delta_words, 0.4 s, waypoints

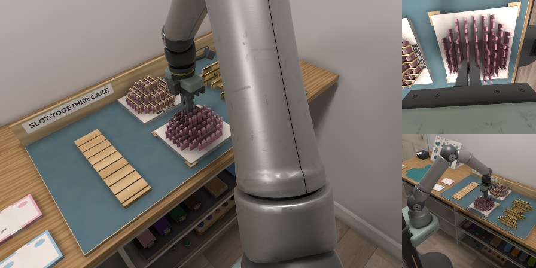R -76 500 634, 0 100 0, 65 0 -76, 2. Base. Camera 600, -5 69 72, 100 8 0

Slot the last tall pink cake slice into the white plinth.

R down 2 tipaway 0 open 10 B500500500
